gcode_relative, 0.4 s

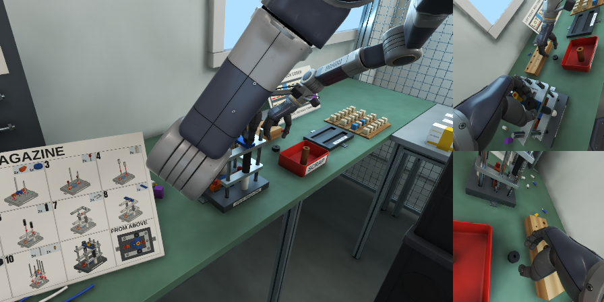R 504 -289 62, 0 0 -100, 53 85 0, 43, tips 15 18 124, 24 76 126, 6 76 125, -10 40 66, -21 39 60. L 382 -1 201, 0 -1 -100, -81 59 0, 24, tips 15 -28 124, 24 -67 125, 6 -66 124, -10 -40 63, -21 -39 57. Base. Camera -126 557 608, 62 -58 -52, -66 -75 5

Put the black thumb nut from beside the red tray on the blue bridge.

T1 G91 G1 X-7.9 Y3.9 Z-20.0 A0.0 B0.0 C0.0 S43.1
T2 G91 G1 X-0.8 Y0.4 Z-1.0 A0.0 B0.3 C-32.1 S8.0
T2 M100 (thumb) -0.3 -5.9 -2.4
T2 M100 (index) -0.4 3.8 -0.7
T2 M100 (middle) 0.2 3.1 -0.6
T2 M100 (ring) -0.2 -0.2 -4.2
T2 M100 (little) 0.0 -0.5 -2.6
